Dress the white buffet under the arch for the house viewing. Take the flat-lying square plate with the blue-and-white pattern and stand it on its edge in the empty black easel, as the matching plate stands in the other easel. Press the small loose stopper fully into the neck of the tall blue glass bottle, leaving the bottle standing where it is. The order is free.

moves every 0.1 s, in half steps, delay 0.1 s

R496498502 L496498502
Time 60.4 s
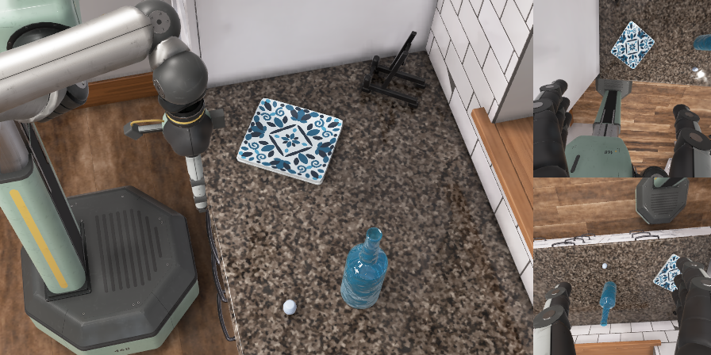C558 R465780431500600500480500598126t500425645i523574647m500574647r477574647e391712415 L492750529501600500521500402126t500576645i523426647m500426647r477426647e412702564

Ri500503499r500503499
Ri500511495r500511495
Ri500517491r500517491
Ri500521487r500521487
Ri500517489r500517489
Ri500511492r500511492
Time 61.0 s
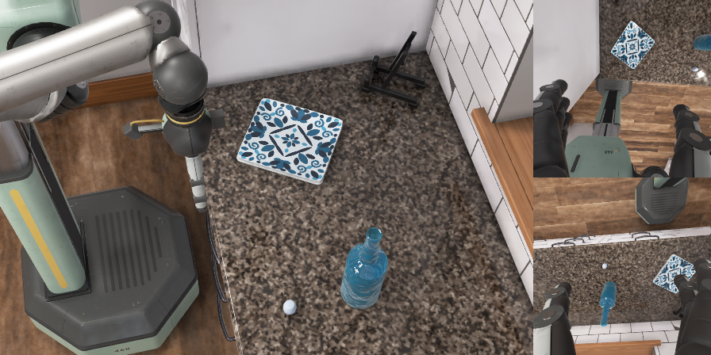C558 R465780431500600501480499598126t500424645i523595635m500574647r477595635e391712415 L492750529501600500521500402126t500576645i523426647m500426647r477426647e412702564

Ri500507494r500507494
hold
hold
R500504500498494499500t500504500m500496500e499498502
R502514497498486496500t500507500m500493500e493496507
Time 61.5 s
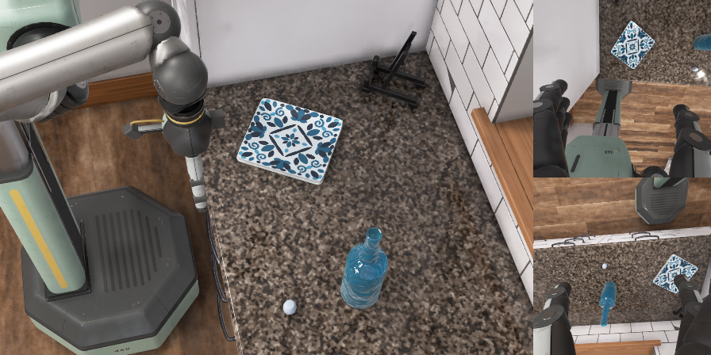C558 R465780431500600500478500598126t500425645i523602629m500573647r477602629e391712415 L492750529501600500521500402126t500576645i523426647m500426647r477426647e412702564

R507530490497472493500t500510500m500490500e490504498
R511548484497456490500t500511500m500490500e493520478
R515562479494446488500t500509500m500490500
R517568475492442487500t500508499m500490499
R519570477490440483500t500506499m500489499e498554450
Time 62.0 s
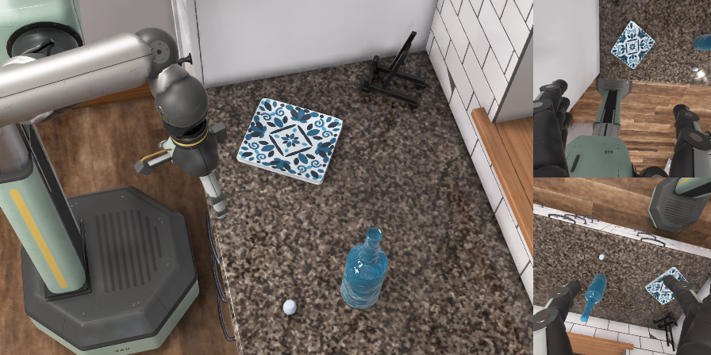C558 R469794425509600498441507581100t500439645i523602629m500557647r477602629e389717410 L492750529501600500521500402126t500576645i523426647m500426647r477426647e412702564

R519568479488442482500t500506500m500489500e497556452
R521570481485442482500t500507500m500489500
R523572482482442480500t500508500m500489500
R524574483478444480500t500509500m500489500
R524574483476446478500t500509500m500489500
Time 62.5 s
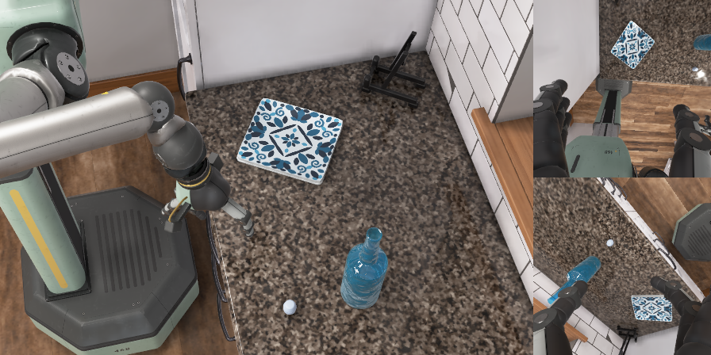C558 R477814419528596494411529536074t500449645i523602629m500540646r477602629e388731399 L492750529501600500521500402126t500576645i523426647m500426647r477426647e412702564

R524576483475448480500t500509500m500495500
R526580484471448479500t500509500m500495500
R528580485466450479500t500509500m500496500
R528580488465454480500t500509500
R530580492462456481500t500506500
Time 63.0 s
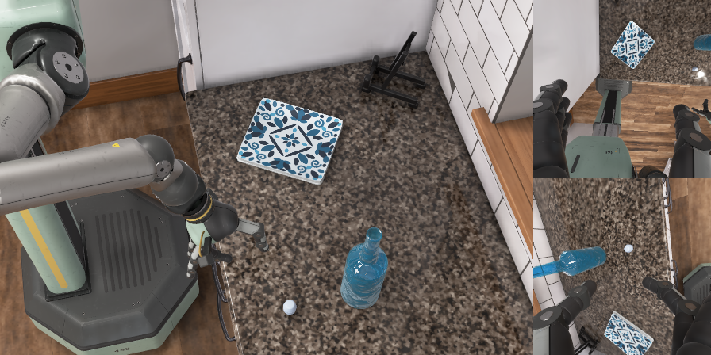C558 R486836415549586487414547482054t500461645i523602629m500532647r477602629e390741393 L492750529501600500521500402126t500576645i523426647m500426647r477426647e412702564

R533584494457458482500t500506499i500499502m500488498r500499502e545540478
R532584496454462485500t500501500i500501500m500499500r500501500
R531582497451466490500t500503500
R530582502449466493500t500503500m500505501
R531582505447468499500
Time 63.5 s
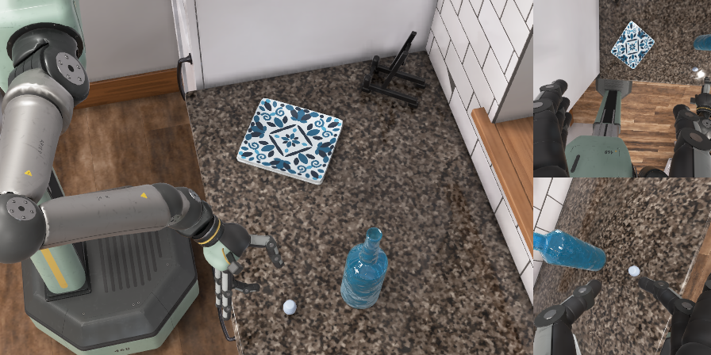C558 R496859413565571474434537434046t500466645i523603629m500530646r477602629e406757387 L492750529501600500521500402126t500576645i523426647m500426647r477426647e412702564

R531576507448472505500
R529570511451476507500
R522556511458480507500
R511538508471486507500
R505518506483494503500
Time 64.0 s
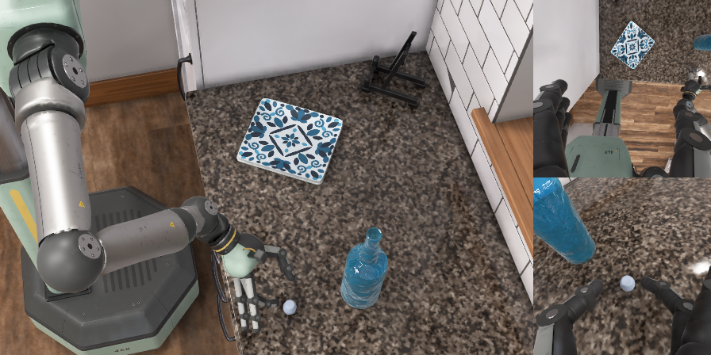C558 R503876415568563462449503414046t500467645i523602630m500531647r477602630e420778387 L492750529501600500521500402126t500576645i523426647m500426647r477426647e412702564

R500506503
hold
hold
hold
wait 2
R498494503
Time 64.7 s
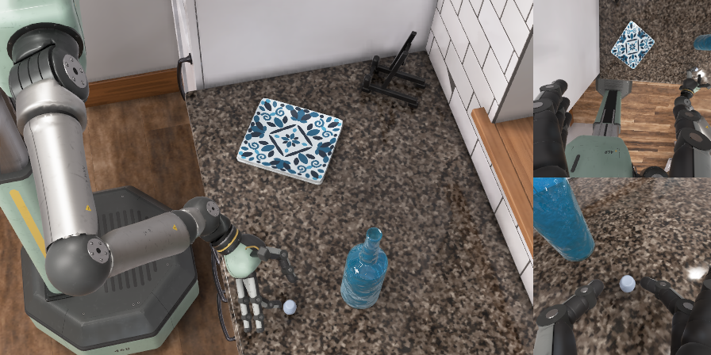C558 R503877415568562460449500414046t500467645i523602630m500531647r477602630e421781387 L492750529501600500521500402126t500576645i523426647m500426647r477426647e412702564

hold
R496496502
hold
hold
R498504499t500502500i500501499m500498500r500501499
R502510494m500497499
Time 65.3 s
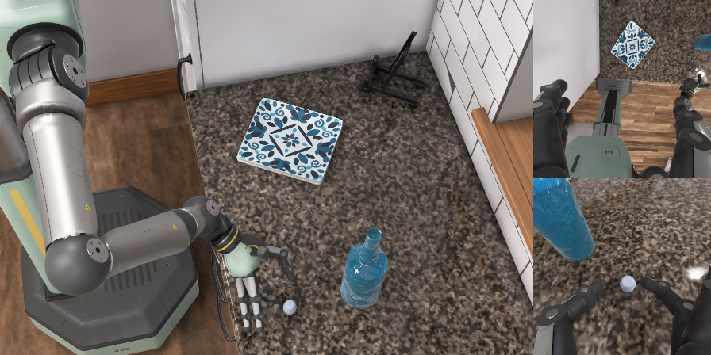C558 R503877415568562460449500414045t500467645i523602630m500530647r477602630e421781387 L492750529501600500521500402126t500576645i523426647m500426647r477426647e412702564

R507518490t500507499i500499501m500489498r500499501
R509524487t500502500i500501499m500499500r500501499
R506530487t500505499i500500499m500494499r500500499
R505532489t500499500i500502498m500504501r500502498
R502528497
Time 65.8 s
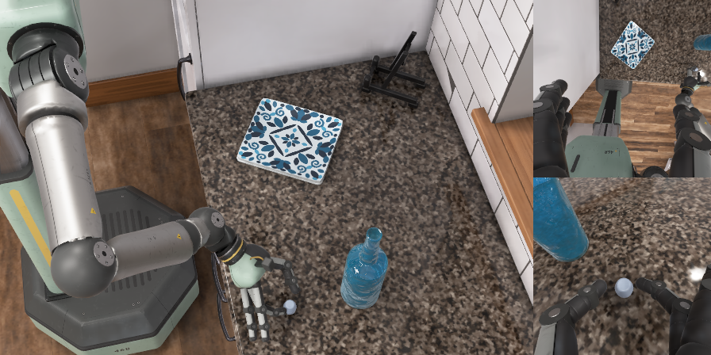C558 R506884412568562460449500414034t500472644i523599632m500524646r477599632e423785388 L492750529501600500521500402126t500576645i523426647m500426647r477426647e412702564

R498524499i500503498r500503498
R496518502i500504497r500504497
R496512502i500502498r500502498
hold
hold
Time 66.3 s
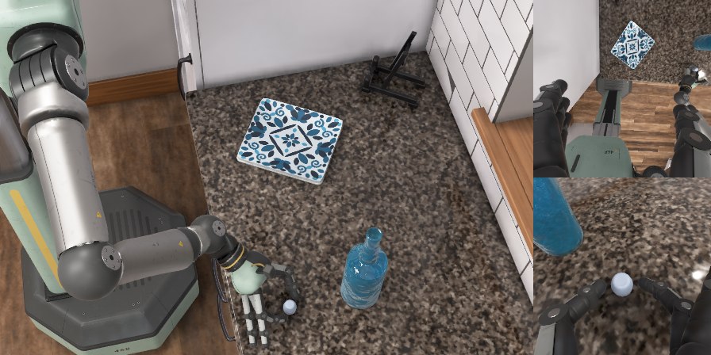C558 R506889411568562460450500414039t500471645i523601630m500528646r477601630e424789389 L492750529501600500521500402126t500576645i523426647m500426647r477426647e412702564

Ri500502498r500502498
Rt500503500i500502498m500497500r500502498
Rt500506500m500495500
Rt500509500
Rt500504500m500495500
Rt500504500m500495500
Rt500503500m500495500
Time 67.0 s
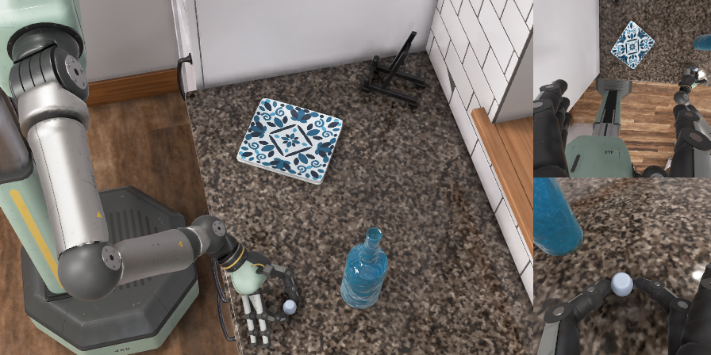C558 R506889411568562460449500414027t500477645i523600632m500522646r477600632e424789389 L492750529501600500521500402126t500576645i523426647m500426647r477426647e412702564

Rt500505499i500502498m500493498r500502498
Rt500513496i500499500m500481493r500499500
Rt500519492i500496503m500471486r500496503
Rt500517493i500494504m500475489r500494504
Rt500516494i500495503m500477490r500495503
